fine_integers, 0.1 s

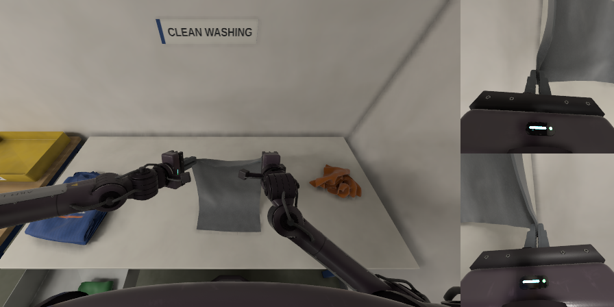R 519 -123 1141, 83 0 -56, 56 0 83, 3. L 519 138 1141, 75 -42 -51, -56 0 -83, 5. Base. Head 0 50. Camera 132 1 1645, 64 0 -77, 0 -100 0
51939,-12264,114081,16306,16345,8700,335,51910,13783,114084,-15124,19128,-12885,545,0,0,0,-14,8721

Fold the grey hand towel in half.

51949,-12267,114090,16308,16348,8695,517,51897,13790,114116,-15124,19127,-12888,717,12,3,-1,-18,8721
